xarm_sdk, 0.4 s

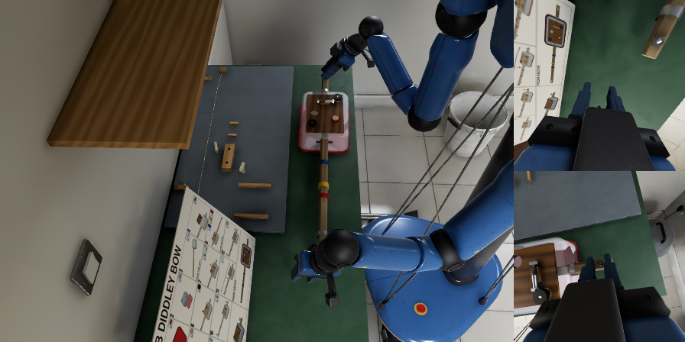R 313 -516 90, 56 -16 -81, -26 -96 1, 20. L 560 201 92, 31 -19 -93, -93 13 -34, 32. Base. Camera 666 637 1142, -4 -60 -80, -98 16 -8
right.set_servo_cartesian([312.8, -516.0, 89.5, 179.4, -35.5, -15.0])
right.set_gripper_position(179)
left.set_servo_cartesian([559.7, 201.0, 91.6, -160.0, -8.1, -100.6])
left.set_gripper_position(288)
base.move(0.0, 0.0, 0.0)

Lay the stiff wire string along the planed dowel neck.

right.set_servo_cartesian([365.4, -501.0, 115.6, 173.2, -34.7, -1.5])
left.set_servo_cartesian([568.5, 180.2, 81.4, -159.6, -5.3, -96.4])
left.set_gripper_position(233)
base.move(0.2, 0.1, 0.0)
